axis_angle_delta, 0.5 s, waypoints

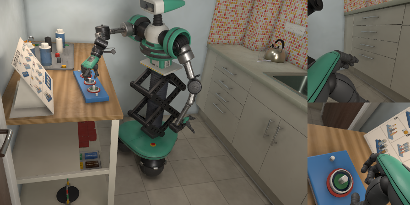R 625 105 925, 0 3 -100, 93 36 2, 30, tips 16 16 107, 16 78 107, 6 43 74, -10 40 66, -21 40 59. L -112 351 508, -77 32 -55, 60 63 -48, 96, tips 15 12 123, 21 -106 124, 4 -106 125, -13 -107 122, -28 -104 102. Base. Camera 1293 1297 1532, -62 -63 -47, -75 66 12

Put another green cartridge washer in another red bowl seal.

right position: 0.3 -17.7 8.3; rotation: -0.01 0.02 -1.00 20.9; gripper: 3.0; thumb: 0.0 0.0 0.0; index: 0.0 0.0 0.0; middle: 0.0 0.0 0.0; ring: 0.0 0.0 0.0; little: 0.0 0.0 0.1
left position: 0.0 0.0 0.0
base: 0.0 0.0 0.0
